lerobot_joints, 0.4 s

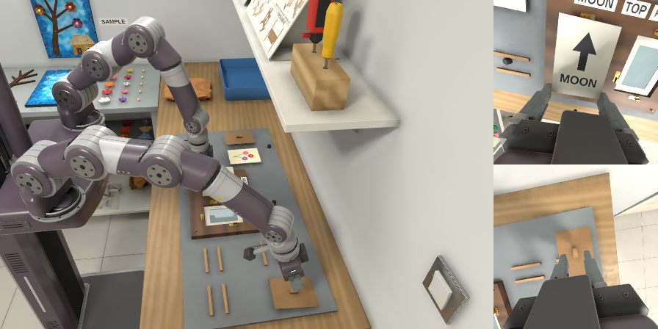R joints 21 63 12 50 8 38 -26, 639 -385 886, 29 -1 -96, -1 -100 1, 32. L joints -21 46 0 112 -9 22 29, 425 63 885, 1 6 -100, 1 -100 -6, 89. Torso joints 732. Base. Camera 398 -914 1709, 15 77 -62, 99 -16 3
{"right_j1.pos": 20.6, "right_j2.pos": 63.3, "right_j3.pos": 12.2, "right_j4.pos": 50.2, "right_j5.pos": 8.4, "right_j6.pos": 38.2, "right_j7.pos": -26.2, "right_grip.pos": 34, "left_j1.pos": -20.8, "left_j2.pos": 46.4, "left_j3.pos": 0.1, "left_j4.pos": 112.3, "left_j5.pos": -8.9, "left_j6.pos": 22.0, "left_j7.pos": 29.5, "left_grip.pos": 95, "t1.pos": 731.9, "forward.pos": 0.0, "left.pos": 0.0, "turn_left.pos": 0.0}

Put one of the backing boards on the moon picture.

{"right_j1.pos": 20.7, "right_j2.pos": 64.2, "right_j3.pos": 12.4, "right_j4.pos": 49.6, "right_j5.pos": 8.8, "right_j6.pos": 37.4, "right_j7.pos": -26.7, "right_grip.pos": 34, "left_j1.pos": -20.9, "left_j2.pos": 46.4, "left_j3.pos": 0.1, "left_j4.pos": 112.3, "left_j5.pos": -9.0, "left_j6.pos": 21.8, "left_j7.pos": 29.6, "left_grip.pos": 89, "t1.pos": 732.0, "forward.pos": 0.1, "left.pos": 0.1, "turn_left.pos": 0.0}
